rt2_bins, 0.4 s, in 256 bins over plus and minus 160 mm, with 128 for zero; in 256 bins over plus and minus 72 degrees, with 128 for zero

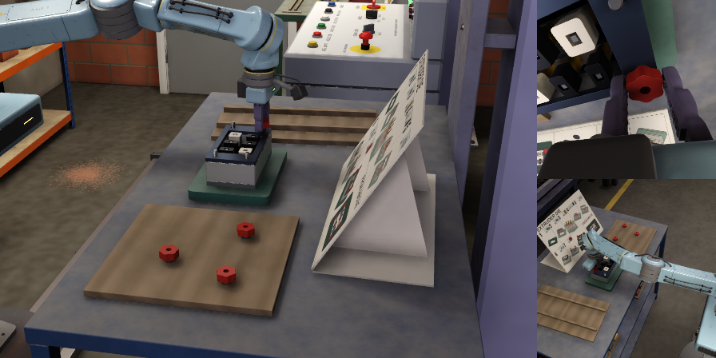R 769 21 97, 0 0 -100, 12 99 0, 30. Base. Camera 1025 -1317 615, -16 89 -43, 98 18 0

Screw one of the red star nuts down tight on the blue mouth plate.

0 127 128 128 128 128 115 255 128 128 128
